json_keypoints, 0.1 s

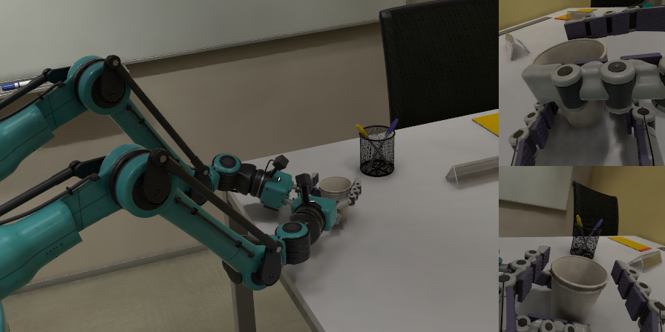R 819 237 841, 67 74 0, 74 -67 0, 85. L 817 240 776, 82 -47 -31, -50 -87 0, 66. Camera 220 -1195 1679, 24 86 -45, 95 -31 -7
{"right": {"points": [739.2, 147.9, 841.4, 780.2, 272.3, 841.1, 858.4, 202.1, 841.6]}, "left": {"points": [718.3, 296.3, 813.8, 795.7, 202.1, 776.3, 838.7, 277.0, 776.2]}}

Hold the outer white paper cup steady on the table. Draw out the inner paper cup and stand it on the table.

{"right": {"points": [739.1, 148.3, 841.4, 780.2, 272.7, 841.2, 858.3, 202.5, 841.7]}, "left": {"points": [718.3, 296.4, 813.9, 798.1, 206.3, 776.4, 836.4, 273.2, 776.3]}}
